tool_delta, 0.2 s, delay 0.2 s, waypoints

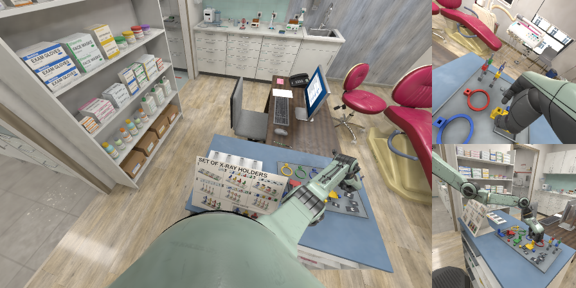R 664 793 370, -4 99 12, 97 7 -25, 18, tips 19 30 149, 20 81 150, 8 52 90, -14 48 80. Base. Camera 867, 0 77 64, 100 0 0

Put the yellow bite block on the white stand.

R499499522499500501500t500500500i500500500m500500501r500500500 B500500500
